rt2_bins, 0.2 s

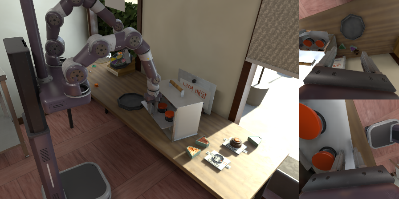R 479 -242 141, 2 -1 -100, -99 12 -2, 29. L 469 77 362, 24 -6 -97, 26 97 0, 75. Base. Camera -185 -1197 946, 47 70 -53, 85 -53 5

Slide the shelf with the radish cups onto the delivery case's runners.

0 136 127 129 127 105 128 178 128 128 128 128 128 128 50 128 128 128
